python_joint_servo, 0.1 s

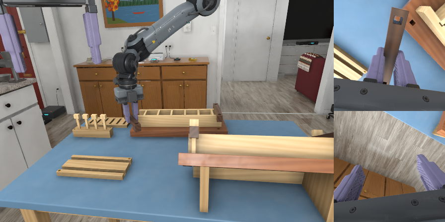R joints 124 -7 -122 117 -44 16 -149, 317 46 1227, 0 0 -100, 0 100 0, 94. L joints -7 64 -104 124 36 -56 65, -39 248 949, 0 -1 -100, 0 100 -1, 21. Torso joints 765. Base. Camera 680 42 1263, -83 41 -37, 46 89 -5
right.servo_j([2.158, -0.126, -2.126, 2.034, -0.770, 0.272, -2.609])
right.gripper.move(0.094)
left.servo_j([-0.122, 1.113, -1.807, 2.170, 0.627, -0.979, 1.131])
left.gripper.move(0.021)
torso.move(0.765)
base.move(0.000, 0.000, 0.000)

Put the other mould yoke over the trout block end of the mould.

right.servo_j([2.157, -0.128, -2.127, 2.033, -0.770, 0.272, -2.609])
left.servo_j([-0.148, 1.172, -1.979, 2.181, 0.877, -0.861, 0.751])
left.gripper.move(0.000)
